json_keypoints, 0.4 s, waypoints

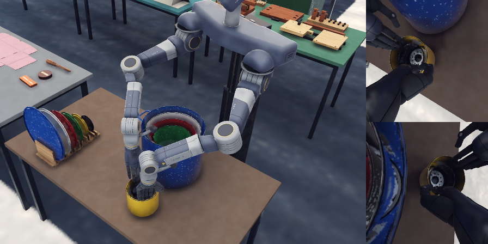R 510 -31 165, -13 -52 -84, 21 82 -54, 26, tips 51 86 77, 21 127 113, 4 128 119, -13 128 112, -30 109 99. L 573 217 168, 14 52 -84, 23 81 54, 23, tips 48 -86 75, 22 -125 114, 4 -124 121, -14 -123 115, -30 -108 99. Base. Camera 1073 946 1345, -50 -58 -64, -79 62 5
{"right": {"points": [526.1, 31.6, 265.7, 505.2, -50.2, 177.4, 514.8, -12.3, 152.2], "thumb": [50.9, 86.3, 77.0], "index": [21.0, 127.4, 112.5], "middle": [3.9, 128.2, 118.8], "ring": [-13.4, 128.3, 112.1], "little": [-29.7, 108.6, 99.3]}, "left": {"points": [556.2, 154.3, 268.7, 578.1, 234.6, 179.6, 568.2, 199.6, 156.1], "thumb": [48.2, -86.3, 75.2], "index": [22.0, -124.8, 114.4], "middle": [4.1, -124.4, 121.0], "ring": [-13.9, -123.1, 115.0], "little": [-30.1, -108.3, 99.5]}, "base": [0.0, 0.0, 0.000]}

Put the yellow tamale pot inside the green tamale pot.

{"right": {"points": [526.8, 22.8, 268.5, 505.9, -56.1, 179.2, 512.4, -31.4, 161.3], "thumb": [50.8, 86.5, 77.0], "index": [21.1, 115.7, 119.8], "middle": [4.1, 118.0, 122.9], "ring": [-13.8, 120.2, 117.4], "little": [-29.8, 108.6, 99.3]}, "left": {"points": [561.1, 165.8, 273.3, 581.2, 244.1, 183.5, 575.3, 221.7, 167.1], "thumb": [50.2, -86.2, 77.1], "index": [23.2, -114.3, 120.4], "middle": [3.0, -110.5, 126.0], "ring": [-13.7, -110.7, 121.0], "little": [-30.1, -108.5, 99.1]}, "base": [-0.1, -0.1, 0.000]}
